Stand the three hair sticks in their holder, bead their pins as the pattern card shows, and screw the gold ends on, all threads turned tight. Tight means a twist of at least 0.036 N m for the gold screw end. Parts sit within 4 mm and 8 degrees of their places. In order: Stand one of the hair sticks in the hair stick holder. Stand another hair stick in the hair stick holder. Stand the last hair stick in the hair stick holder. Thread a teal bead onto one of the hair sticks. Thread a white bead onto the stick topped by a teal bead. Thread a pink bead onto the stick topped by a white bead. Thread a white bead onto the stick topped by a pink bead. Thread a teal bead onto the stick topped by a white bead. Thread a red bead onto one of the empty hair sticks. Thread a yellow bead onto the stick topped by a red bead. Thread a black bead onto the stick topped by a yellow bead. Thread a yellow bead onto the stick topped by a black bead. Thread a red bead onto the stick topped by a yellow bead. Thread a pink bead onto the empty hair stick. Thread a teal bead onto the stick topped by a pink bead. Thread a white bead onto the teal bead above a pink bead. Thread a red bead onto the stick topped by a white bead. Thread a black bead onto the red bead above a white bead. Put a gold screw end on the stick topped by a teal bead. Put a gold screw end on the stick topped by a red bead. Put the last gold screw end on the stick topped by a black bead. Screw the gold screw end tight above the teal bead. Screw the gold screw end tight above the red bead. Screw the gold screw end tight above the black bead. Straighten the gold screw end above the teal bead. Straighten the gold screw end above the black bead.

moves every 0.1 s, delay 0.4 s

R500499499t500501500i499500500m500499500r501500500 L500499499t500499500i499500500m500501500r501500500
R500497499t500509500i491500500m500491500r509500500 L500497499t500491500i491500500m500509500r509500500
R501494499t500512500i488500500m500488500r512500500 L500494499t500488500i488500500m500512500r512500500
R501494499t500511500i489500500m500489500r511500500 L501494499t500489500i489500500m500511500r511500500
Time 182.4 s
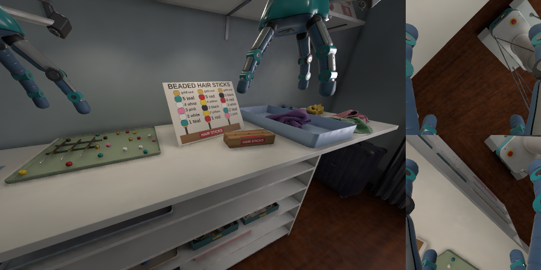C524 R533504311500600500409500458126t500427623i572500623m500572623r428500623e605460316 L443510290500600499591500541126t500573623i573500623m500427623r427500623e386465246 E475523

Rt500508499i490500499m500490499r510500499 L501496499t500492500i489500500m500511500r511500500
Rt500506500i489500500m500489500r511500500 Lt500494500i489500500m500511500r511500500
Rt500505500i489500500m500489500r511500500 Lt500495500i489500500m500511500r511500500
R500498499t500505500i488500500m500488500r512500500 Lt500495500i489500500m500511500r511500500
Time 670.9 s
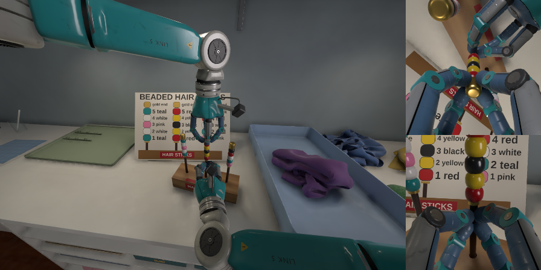C530 R503575330492500600570571506004t500492621i510500622m500509622r491500622e569542255 L505552332500600499495499400011t500512622i512500622m500488622r488500622e444484295 E500530

hold
L500497499500502500500
hold
hold
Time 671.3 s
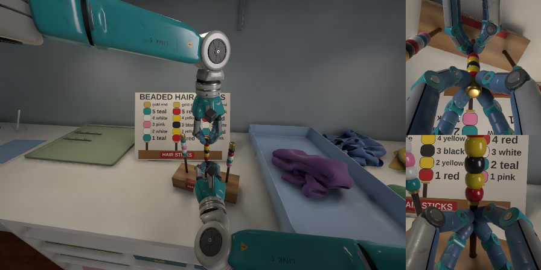C530 R503575330492500600571571506004t500492621i510500622m500509622r491500622e569542255 L505552332500600499426499432011t500512622i512500622m500488622r488500622e445483295 E500530

Lt500497498i494500497m500505497r506500497
L500497499500496500500t500499499i498500499m500502499r502500499
L500497499500477500500t500501500i501500500m500499500r499500500
L500497499500456500500t500502500i502500500m500498500r498500500
L500498499500446500500t500503500i503500500m500497500r497500500
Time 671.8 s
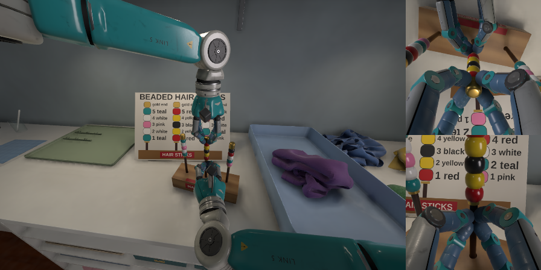C530 R503575330492500600570571506004t500492621i510500622m500509622r491500622e569542255 L505552332500600499423499436011t500512622i512500622m500488622r488500622e445483295 E500530

L500498499500444500500t500503500i503500500m500497500r497500500
L500499499500444500500e499505499
L500499499500444500500t500502500i503500500m500497500r497500500
L500499499500444500500t500502501i503500501m500497501
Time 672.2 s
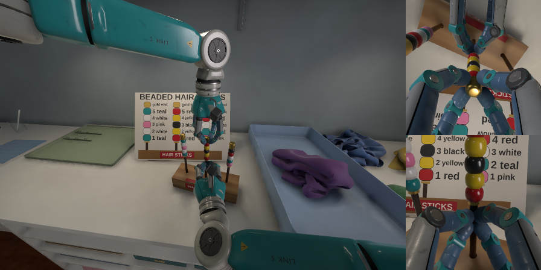C530 R503575330492500600571571506004t500492621i510500622m500509622r491500622e569542255 L505551332500600499449499414014t500514622i514500622m500487622r486500623e445483295 E500530

L500499499500444500500t500502501m500497501r497500501
L500499499500444500500
L500499499500444501500i501500500
L500499499500444501500t500501500i501500500
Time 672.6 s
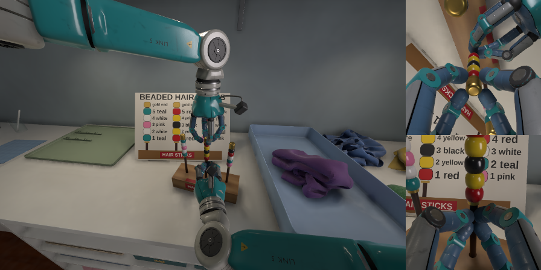C530 R503575330492500600571571506004t500492621i510500622m500509622r491500622e569542255 L505552332500600499529499404020t500517622i517500622m500484622r483500623e444485295 E500530

L500499499500444500500
L500498499500444500500
L500498499500444500500e499506499
L500499499500444500500
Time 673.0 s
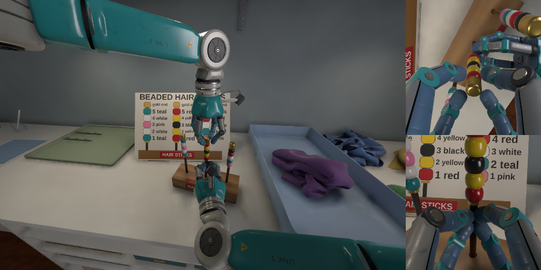C530 R503575330492500600571571506004t500492621i510500622m500509622r491500622e569542255 L505552332500600499590499456024t500519623i519500623m500481623r481500623e444485295 E500530

L500499499500444500500
L500498499500444500500
L499499499500444500500
L499499499500444501500
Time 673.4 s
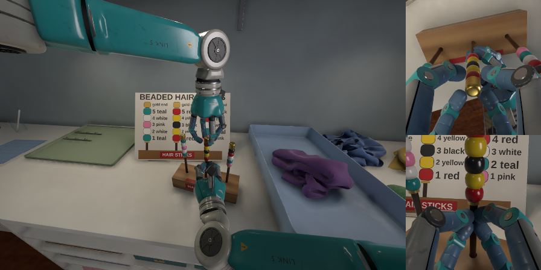C530 R503575330492500600571571506004t500492621i510500622m500509622r491500622e569542255 L505551332501600499593500537025t500520623i519500623m500481623r481500623e444486295 E500530

L500498499500444501500
Rt500517488i470499475m501470475r530499476 L501498499500444500500
Ri470499475m501470475r530499476 L500499499500444500500
Ri470499475m501470475r530499476 L500499499500444500500
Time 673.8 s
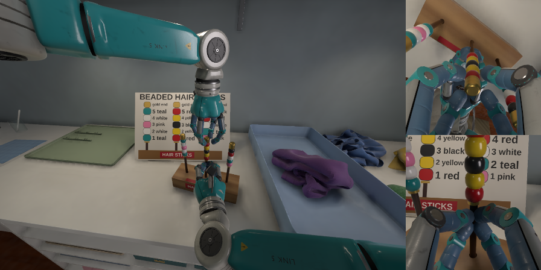C530 R503575330492500600571571506004t500492621i510500622m500509622r491500622e569542255 L505552332501600499536500593025t500520623i519500623m500481623r481500623e443488294 E500530

Ri470499475m501470475r530499476 L500499499500444500500
Ri470499475m501470475r530499476 L500498499500444500500e502507499
Ri470499475m501470475r530499476 L500498499500444500500
Ri470499475m501470475r530499476 L500499499500444500500
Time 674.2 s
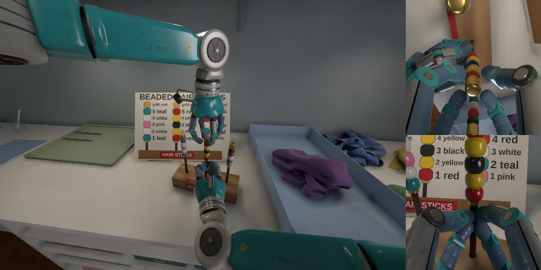C530 R503575330492500600571571506004t500492621i510500622m500509622r491500622e569542255 L505551332501600500455501589025t500520623i519500623m500481623r481500623e443489294 E500530

Ri470499475m501470475r530499476 L500499499500448500500
Ri470499475m501470475r530499476 L500499499500467500500
Ri470499475m501470475r530499476
Ri470499475m501470475r530499476
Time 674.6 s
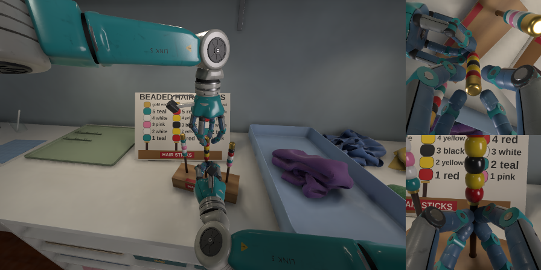C530 R503575330492500600571571506004t500492621i510500622m500509622r491500622e569542255 L505551332501600500404501527025t500520623i519500623m500481623r481500623e444491294 E500530

Ri470499475m501470475r530499476
Ri470499475m501470475r530499476 Lt500496500i496500500m500504500r505500500
Ri470499475m501470475r530499476 Li495500500m500505500
Ri470499475m501470475r530499476 L500499499t500495500i495500500m500505500r506500500
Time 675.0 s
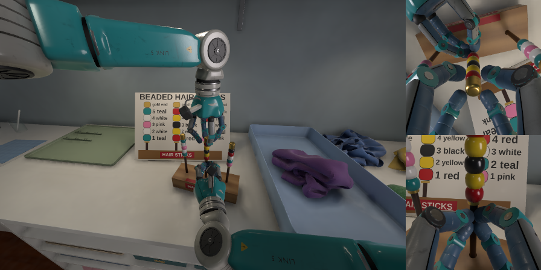C530 R503575330492500600571571506004t500492621i510500622m500509622r491500622e569542255 L505551332500600500403500477025t500520623i519500623m500481623r481500623e444492293 E500530

Ri470499475m501470475r530499476 Lm500502500r502500499
Ri470499475m501470475r530499476 L500499499500503500500t500496498i494500497m500506497r507500497
Ri470499475m501470475r530499476 L500499499500523500500t500498500i498500500m500502500r501500500
Ri470499475m501470475r530499476 L500499499500544500500t500498499i496500498m500504498r504500498
Ri470499475m501470475r530499476 L500498500500553500500t500495498i491500496m500508496r509500496
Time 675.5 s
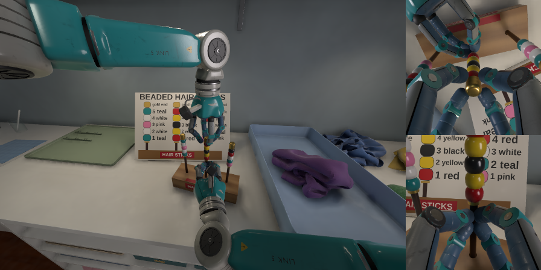C530 R503575330492500600571571506004t500492621i510500622m500509622r491500622e569542255 L505552332500600500402500478018t500516623i516500623m500485623r485500624e444492293 E500530

Ri470499475m501470475r530499476 L500498500500556500500t500494497i490500495m500510495r511500494
Ri470499475m501470475r530499476 L500498499500556500500r510500495
Ri470499475m501470475r530499476 L500498499501556500500m500508496
Ri470499475m501470475r530499476 L500498499501556500500
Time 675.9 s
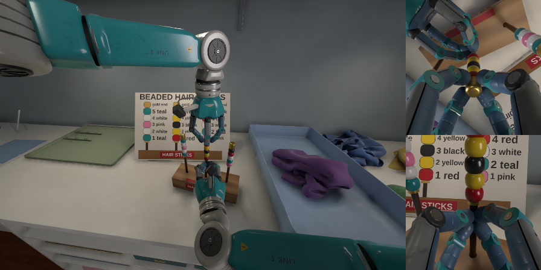C530 R503575330492500600571571506004t500492621i510500622m500509622r491500622e569542255 L505552332501600500401501510013t500513623i513500623m500487623r487500623e444491293 E500530

Ri470499475m501470475r530499476 L500498500500557500500
Ri470499475m501470475r530499476 L500498499500556500500
Ri470499475m501470475r530499476 L500498499500556499500
Ri470499474m501470474r530499475 L500498499500556500500
